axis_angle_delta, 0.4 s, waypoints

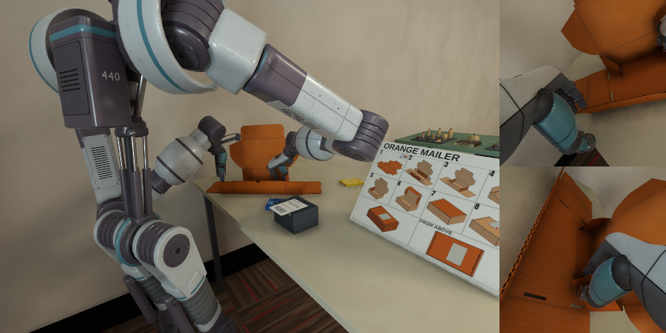R 667 -80 27, 34 0 -94, 1 100 0, 0, tips 18 48 153, 25 68 154, 6 62 152. L 428 98 122, -2 2 -100, -80 -61 1, 53, tips 22 -21 153, 30 -94 155, 6 -94 155. Base. Camera -433 -581 481, 82 50 -29, 50 -86 -9

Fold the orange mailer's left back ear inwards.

right position: -0.4 0.1 -0.8; rotation: -0.33 0.94 0.11 3.9; thumb: 0.7 3.2 -1.4; index: 0.4 -2.2 -0.9; middle: 0.0 -0.7 -0.3
left position: 3.6 -0.2 0.9; rotation: 0.18 0.10 -0.98 23.1; gripper: 4.1; thumb: 0.0 -0.6 0.0; index: 0.0 0.6 -0.1; middle: 0.0 0.3 -0.1
base: 0.0 0.0 0.0
